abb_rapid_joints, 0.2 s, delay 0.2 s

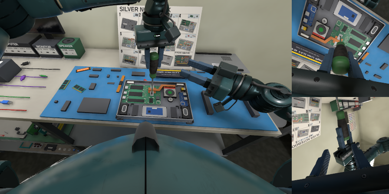R joints 9 75 -24 137 -39 4 108, 401 -132 211, 57 82 0, -82 57 0, 50. L joints 107 8 -94 81 -72 91 -97, 454 -27 188, -1 0 -100, -19 98 0, 29. Torso joints 369. Base. Head 0 52. Camera 104 0 440, 62 0 -78, 0 -100 0
T_ROB_R: MoveAbsJ [8.9,75.0,-23.7,137.5,-38.5,4.3,108.2], vmax, fine, tool0;
T_ROB_R: g_MoveTo 50.4;
T_ROB_L: MoveAbsJ [107.2,8.2,-94.1,80.9,-72.5,91.1,-96.9], vmax, fine, tool0;
T_ROB_L: g_MoveTo 29.2;
Set_torso [368.6];
Set_base [0.0,0.0,0.0];
Set_head [-0.1,51.5];

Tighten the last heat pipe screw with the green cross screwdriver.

T_ROB_R: MoveAbsJ [9.0,75.0,-23.7,137.5,-38.5,4.3,108.2], vmax, fine, tool0;
T_ROB_L: MoveAbsJ [104.2,7.6,-90.1,80.5,-76.2,94.2,-142.2], vmax, fine, tool0;
T_ROB_L: g_MoveTo 11.9;
Set_base [0.0,-0.1,0.0];
